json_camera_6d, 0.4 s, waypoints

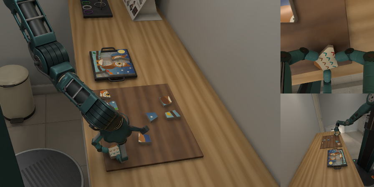R -85 199 999, -7 77 63, -52 51 -69, 40, tips 0 -29 137, 23 14 136, -25 14 137. Base. Camera 809, 7 -78 -63
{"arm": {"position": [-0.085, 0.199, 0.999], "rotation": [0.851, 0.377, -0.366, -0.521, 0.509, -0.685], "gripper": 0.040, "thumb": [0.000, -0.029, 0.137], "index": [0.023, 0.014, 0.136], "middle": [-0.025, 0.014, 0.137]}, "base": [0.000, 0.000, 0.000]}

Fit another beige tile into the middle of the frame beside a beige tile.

{"arm": {"position": [-0.072, 0.164, 0.991], "rotation": [0.926, 0.198, -0.321, -0.377, 0.495, -0.783], "gripper": 0.025, "thumb": [0.000, -0.019, 0.132], "index": [0.013, 0.008, 0.131], "middle": [-0.013, 0.007, 0.129]}, "base": [0.000, 0.000, 0.000]}
